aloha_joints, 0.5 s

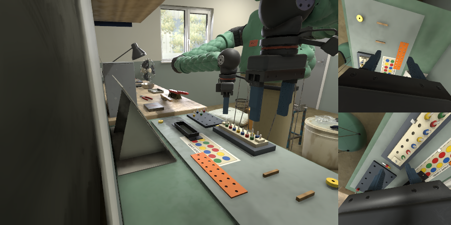R joints 71 8 -83 91 -110 95 -49, 702 215 972, 0 0 -100, 76 65 0, 57. L joints 89 53 -94 73 -89 85 99, 920 514 1072, 0 0 -100, 98 -20 0, 72. Torso joints 784. Base. Camera 1299 706 1193, -50 -81 -30, -84 54 -3
[1.560, 0.919, -1.633, 1.280, -1.562, 1.492, 1.729, 0.65, 1.232, 0.133, -1.441, 1.594, -1.916, 1.652, -0.859, 0.51, 0.784, 0.000, 0.000, 0.000]

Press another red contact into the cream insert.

[1.559, 0.918, -1.634, 1.279, -1.562, 1.491, 1.729, 0.65, 1.160, 0.175, -1.379, 1.655, -1.975, 1.705, -0.277, 0.51, 0.785, 0.000, 0.000, 0.000]
